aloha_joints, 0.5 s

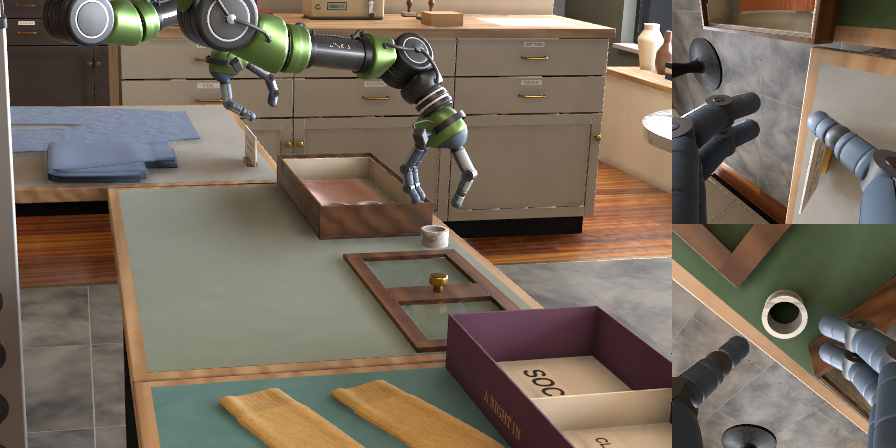R joints -9 21 62 -36 -62 -115, 628 -193 86, 0 0 -100, -71 71 0, 53, tips 0 -35 145, 12 34 147, -12 34 147. L joints 25 -6 107 -3 -105 -32, 458 358 153, 56 -6 -83, -82 9 -56, 35, tips 0 27 146, 12 -26 146, -12 -26 146. Torso joints 767. Base. Camera -121 -1893 545, 31 91 -27, 95 -31 2
[0.435, -0.109, 1.865, -0.053, -1.837, -0.553, 0.28, 0.000, 0.027, 0.146, 0.012, -0.026, 0.146, -0.012, -0.026, 0.146, -0.153, 0.359, 1.087, -0.625, -1.079, -2.005, 0.42, 0.000, -0.035, 0.145, 0.012, 0.034, 0.147, -0.012, 0.034, 0.147, 0.767, 0.000, 0.000, 0.000]

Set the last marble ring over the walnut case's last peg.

[0.435, -0.108, 1.864, -0.053, -1.837, -0.553, 0.28, 0.000, 0.026, 0.146, 0.012, -0.026, 0.146, -0.012, -0.026, 0.146, -0.152, 0.380, 0.993, -0.651, -1.020, -1.959, 0.42, 0.000, -0.036, 0.145, 0.012, 0.034, 0.147, -0.012, 0.035, 0.147, 0.767, 0.000, 0.000, 0.000]
